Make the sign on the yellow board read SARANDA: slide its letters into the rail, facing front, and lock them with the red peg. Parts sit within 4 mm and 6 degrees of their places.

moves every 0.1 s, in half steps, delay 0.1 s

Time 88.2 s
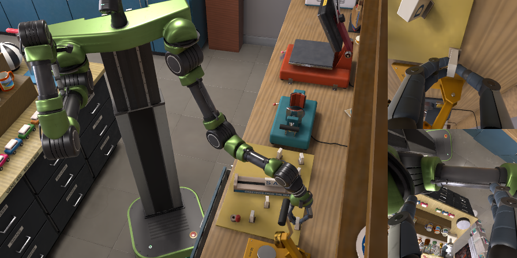C545 R363707526500600500527500404127t500425646i512574647m488574647e373728471 L576873482494596474598500479007t500512643i512488646m488486646e500821561

L532480602500404504500
L534492608500400504500t500472484
L535498610500398504500
L535500610498396505500
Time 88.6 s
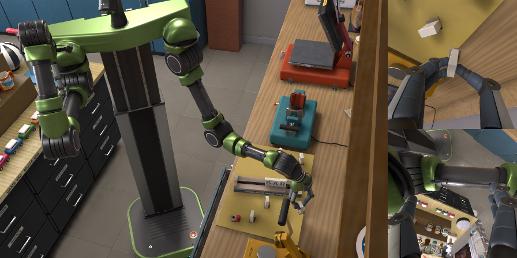C545 R363707526500600500527500404127t500425646i512574647m488574647e373728471 L582868499505596474595504531007t500512643i512488646m488486646e498823565

L535500610497396504500
L534500608497396504500
L533502600497404504500
L529506588499416503500
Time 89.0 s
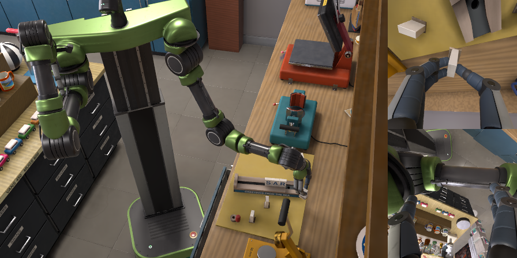C545 R363707526500600500527500404127t500425646i512574647m488574647e373728471 L589869517517596479559507581007t500512643i512488646m488486646e500823568

L520512564498440501500
L511516541500462500500
L503512521500482500500
hold
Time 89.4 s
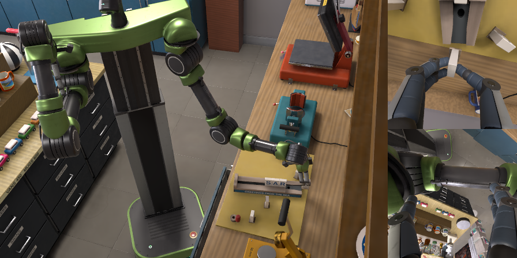C545 R363707526500600500527500404127t500425646i512574647m488574647e373728471 L593871530524596486521509597007t500512643i512488646m488486646e504822568

hold
L498498501
hold
L498500501500498500500
L498508501499492503500
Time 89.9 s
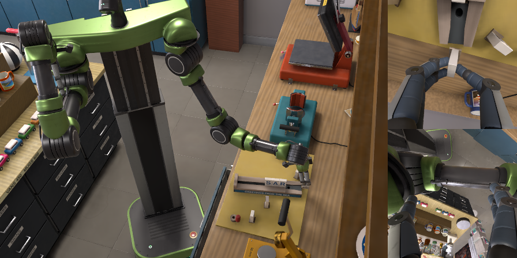C545 R363707526500600500527500404127t500425646i512574647m488574647e373728471 L594872531524596487518509598007t500512643i512488646m488486646e505822568

L496516502496486506500
L488518503496488506500
L478514506
L461510508
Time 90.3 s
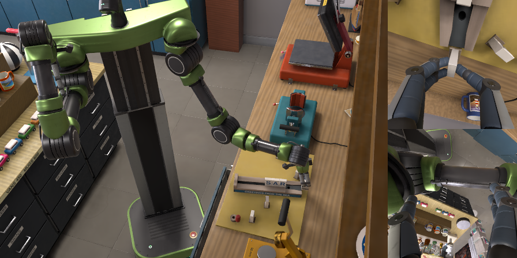C545 R363707526500600500527500404127t500425646i512574647m488574647e373728471 L593874531522597487512511599007t500512643i512488646m488486646e506821568

L444506509
L430502512
L422500513t500473485i500528485m500525487
L420498514
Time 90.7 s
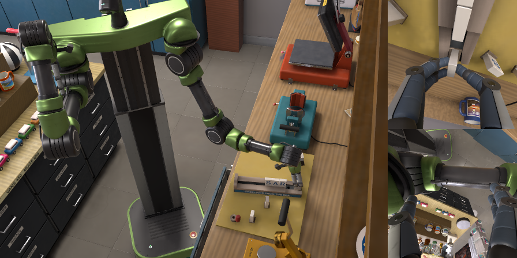C545 R363707526500600500527500404127t500425646i512574647m488574647e373728471 L584876532522597487511511599007t500512643i512488646m488486646e499825571

L424498512
L435498512
L449498509
L468498507
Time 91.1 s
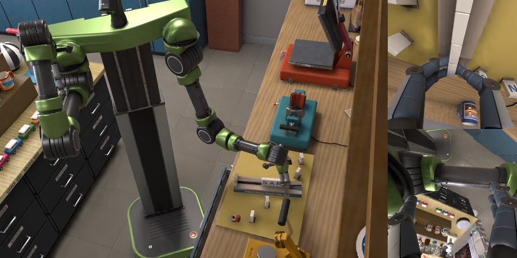C545 R363707526500600500527500404127t500425646i512574647m488574647e373728471 L571876534522597487511511599007t500512643i512488646m488487645e489829576

hold
L495496503
hold
hold
L498500501t500486494i500515494m500513495
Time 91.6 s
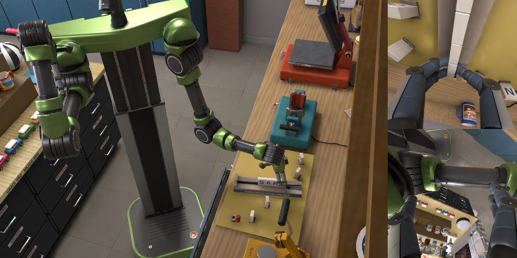C545 R363707526500600500527500404127t500425646i512574647m488574647e373728471 L568876535522597487511511599007t500512643i512488646m488487645e486830578

Lt500499500i500501500m500501500
L498486501t500501500i500499500m500499500
L503470501500502500500t500502500i500497500m500497500
L521462503499510503500t500503499i500497499m500497499
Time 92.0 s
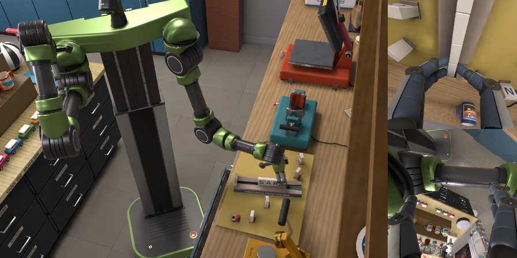C545 R363707526500600500527500404127t500425646i512574647m488574647e373728471 L568875535522597487511511599012t500514644i512486647m488485646e486830578

L546464504496524506500t500508500i500490500m500492500
L590474507494548512500t500514501i500485500m500487501
L626486512494570516500t500513501
L643494524494586520500t500509501
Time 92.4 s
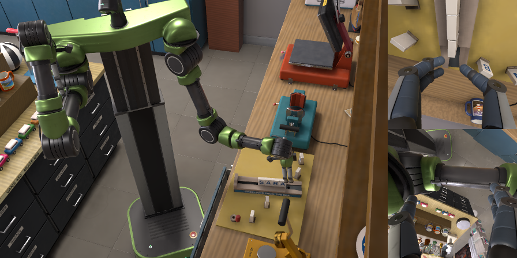C545 R363707526500600500527500404127t500425646i512574647m488574647e373728471 L578869535514597482529514595032t500524645i512476647m488476646e492828576

L636498538496594524500m500496500
L610498562501596524500
L578496584502596523500i500499500
L539496608506594522500
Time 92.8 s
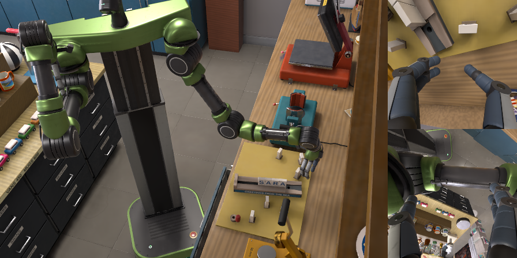C545 R364707526500600500527500404127t500425646i512574647m488574647e372728471 L600869542488597480572523566043t500530645i512471647m488470647e512819574

L507496625510590520500
L481500636512582516500
L468502631511570514500
L468506600510550511500
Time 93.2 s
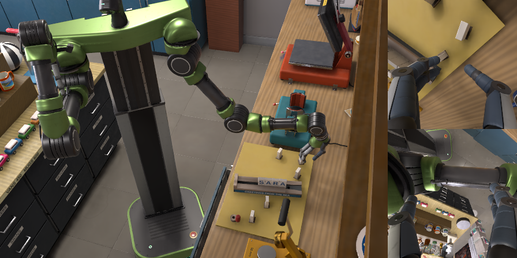C545 R363707526500600500527500404127t500425646i512574647m488574647e372728471 L601869563469595497592531523043t500530645i512470647m488470647e519817580

L478508564508532507500
L488508530
hold
L497500504500502500500
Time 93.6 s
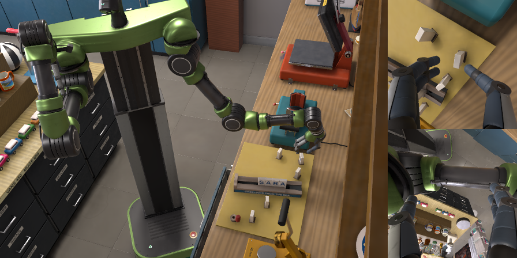C545 R363707526500600500527500404127t500425646i512574647m488574647e373728471 L598871575465594507594534507043t500530645i512470647m488470647e516819584

hold
hold
L496514502t500496500i500504500m500504500
L495530503i500505500m500505500
L495544503t500495500i500505500m500505500
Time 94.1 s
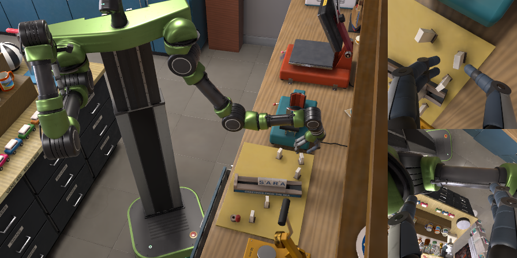C545 R363707526500600500527500404127t500425646i512574647m488574647e373728471 L598871575465594507594534506042t500530645i512471647m488470647e516819585

L496544502t500496500i500505500m500505500
L498538501t500496500i500505500m500505500
L498526501t500496500i500505500m500505500
L498512501t500496500i500505500m500505500
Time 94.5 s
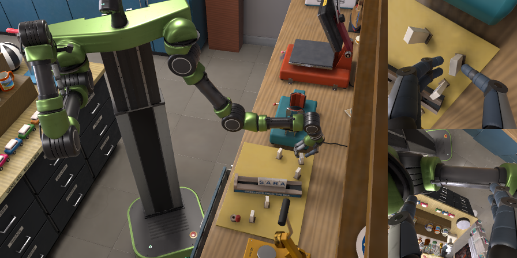C545 R363707526500600500527500404127t500425646i512574647m488574647e373728471 L598879575465593507594535506030t500524645i512477647m488477647e515819585

L496504502t500496500i500505500m500505500
Lt500496500i500505500m500505500
Lt500496500i500505500m500505500
Lt500496500i500505500m500505500
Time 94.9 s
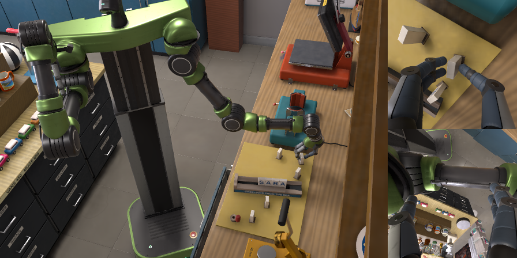C545 R363707526500600500527500404127t500425646i512574647m488574647e373728471 L598881575465594507594534506020t500519645i512483647m488482647e515819585

Lt500496500i500505500m500505500
Lt500496500i500505500m500505500
L498496501t500499500i500501500m500501500
L499484498t500488495i500510496m500510496
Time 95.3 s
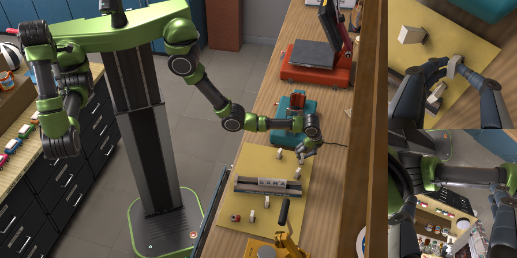C545 R363707526500600500527500404127t500425646i512574647m488574647e373728471 L598881575465594507594534506012t500516646i512487647m488487647e515819585

L501470493500494500500t500476487i500519491m500519491
L513454476500478500500t500469480i500525486m500525486
L525450455500458500500t500470482
L537458429500434500500i500525487m500525487
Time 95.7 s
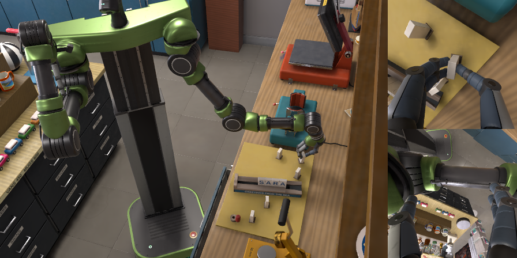C545 R363707526500600500527500404127t500425646i512574647m488574647e373728471 L599876572465594504593534513007t500513644i512488646m488488646e516819584

L540476407500416500500
L530488397500404500500
L510494393500398500500
L484496394500398500500
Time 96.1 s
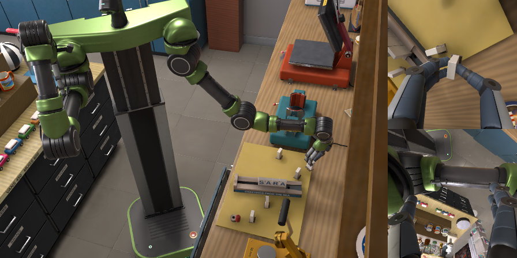C545 R364707526500600500527500404127t500425646i512574647m488574647e373728471 L605872556467593487575535556007t500513644i512488646m488488646e526811577

L461496397498400501500
L445496404498408501500
L440496418498420501500
L452498441500442500500
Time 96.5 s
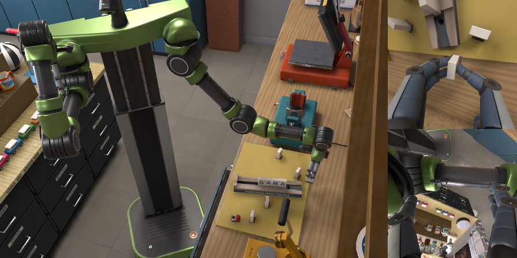C545 R363707526500600500527500404127t500425646i512574647m488574647e372728471 L599872538479593470532535588007t500513644i512488646m488488646e525810571

L470498466500464500500
L486498485
hold
hold
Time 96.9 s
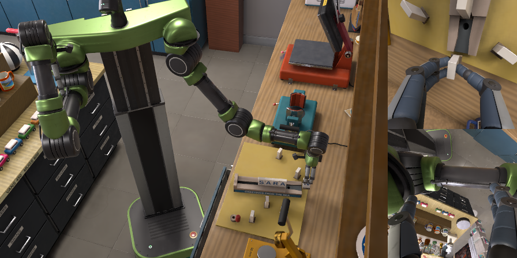C545 R363707526500600500527500404127t500425646i512574647m488574647e373728471 L594872531486593467512535593007t500513644i512488646m488488646e521812569

hold
hold
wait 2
L495498498
L491498491502502499500
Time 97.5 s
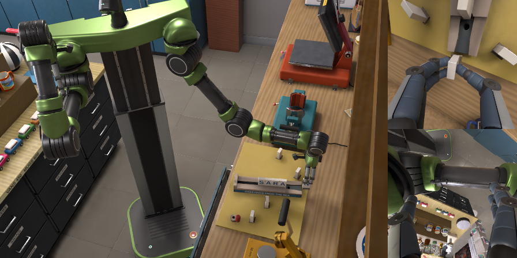C545 R363707526500600500527500404127t500425646i512574647m488574647e373728471 L594872531486593467512535593007t500513644i512488646m488488646e521812569

L481498474506506499500
L470496457510510497500t500472484i500526486
L460496440514516498500
L453498430516518497500
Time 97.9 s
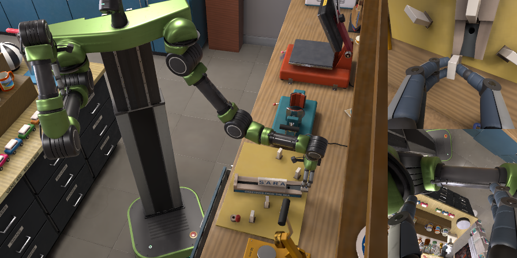C545 R364707526500600500527500404127t500425646i512574647m488574647e373728471 L591872526486595471516531594007t500513644i512489646m488488646e520812567

L453506430516518497500
L457514439514516498500
L468520458
L480522476505506497500
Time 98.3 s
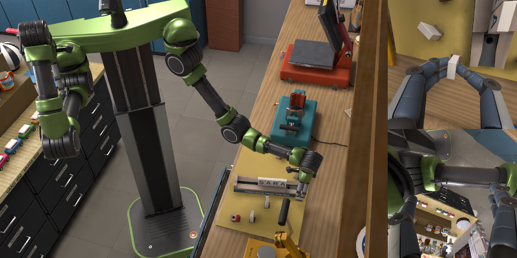C545 R363707526500600500527500404127t500425646i512574647m488574647e373728471 L584874514485597482526522594007t500513644i512489646m488488646e517811559

L489526492
L495526498
L498524501
L498520501
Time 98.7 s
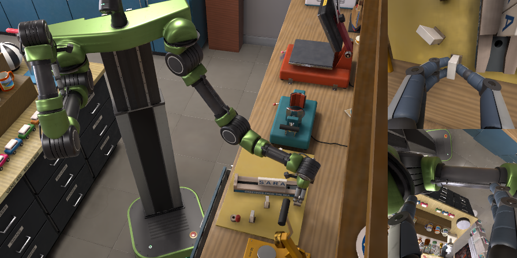C545 R363707526500600500527500404127t500425646i512574647m488574647e373728471 L582879512485598483528520594007t500513644i512489646m488488646e516811557

L498514501
L498510501
hold
hold
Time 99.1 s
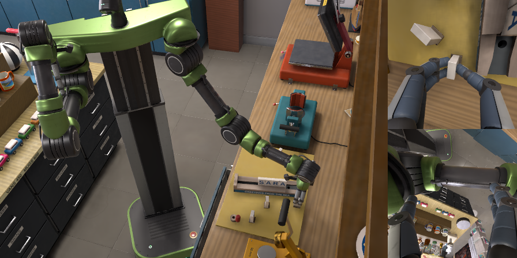C545 R363707526500600500527500404127t500425646i512574647m488574647e373728471 L582882512485597483528520594007t500513644i512489646m488488646e516810556

Lm500526486
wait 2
L498502501t500485493i500514494m500514494
L498504501t500499500i500501500m500501500
Lt500501500i500499500m500499500
Lt500502500i500497500m500497500
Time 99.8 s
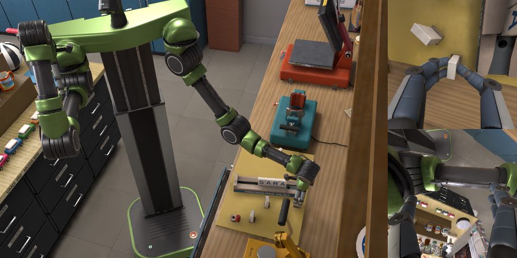C545 R363707526500600500527500404127t500425646i512574647m488574647e373728471 L582882512485598483528520594010t500514644i512487646m488487646e517810556

Lt500503500i500497500m500497500
L499498503t500509501i500490500m500490500
L497482504t500517501i500485500m500485500
L493462508499500498500t500513501
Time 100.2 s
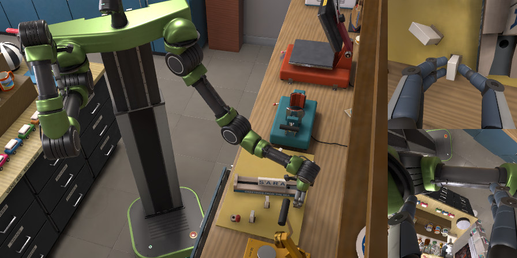C545 R364707526500600500527500404127t500425646i512574647m488574647e373728471 L582882512485597483528520594022t500520645i512481647m488481646e517810556

L484444517498500492500
L473434531499500485500
L465430537500498478500
L466428534501498470500
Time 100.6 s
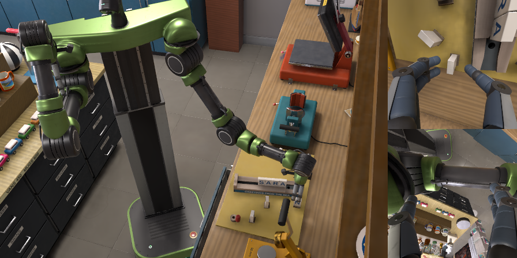C545 R363707526500600500527500404127t500425646i512574647m488574647e373728471 L580873515491598483529519594043t500531645i512471646m488471646e512815560

L486438511504498467500
L507456483507500468500
L524490466508502476500
L526520465508502485500
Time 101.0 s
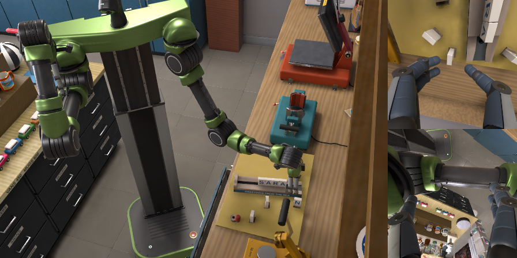C545 R363707526500600500527500404127t500425646i512574647m488574647e373728471 L579864516510598485532511594043t500531645i512470646m488470646e502821564

L518538478
L508536489
L500524500
hold
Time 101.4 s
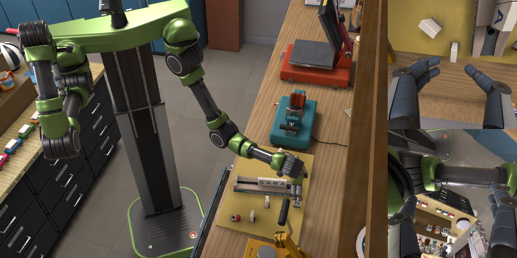C545 R364707526500600500527500404127t500425646i512574647m488574647e373728471 L582869512514598488532507594043t500531645i512470646m488470646e504819560

hold
hold
hold
L497514499t500496500i500504500m500504500
